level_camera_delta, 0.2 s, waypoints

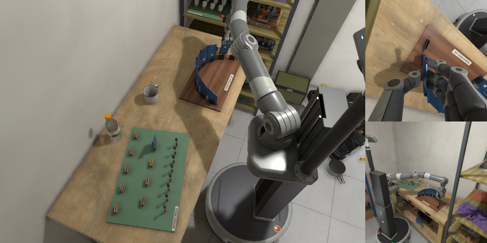R 273 1166 1368, -13 99 -11, 16 -9 -98, 0, tips 0 -12 175, 30 8 178, 0 8 177, -30 10 178. Base. Camera 1338, 0 83 55, 100 0 0

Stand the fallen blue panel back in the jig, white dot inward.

R499505501499501500500t500515493i500490496m500493497r500491496 B500500500
